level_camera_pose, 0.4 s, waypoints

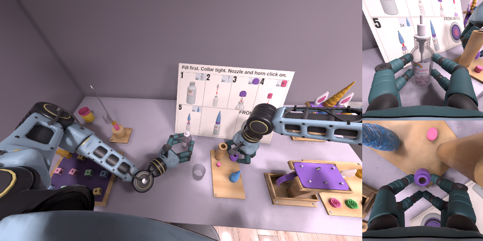R 224 529 246, 0 100 0, -60 0 80, 26, tips 19 -21 130, 19 21 131, -19 6 126, -19 -6 126. L 21 513 288, 68 15 72, 73 0 -68, 33, tips 19 24 131, 19 -26 131, -19 -26 131, -19 25 131. Base. Head 17 52. Camera 559, 0 79 62, 100 0 0
R556632311500600500440500580026t500500500i500500500m500500500r500500500 L505628322568515572573500432033t500500500i500500500m500500500r500500500 B500500500 E500500

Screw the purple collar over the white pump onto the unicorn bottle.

R547618324501600502420500560011t500515495i500477491m500494497r500506496 L505628322567515572573500432018t500480493i501532486m501533485r501468485
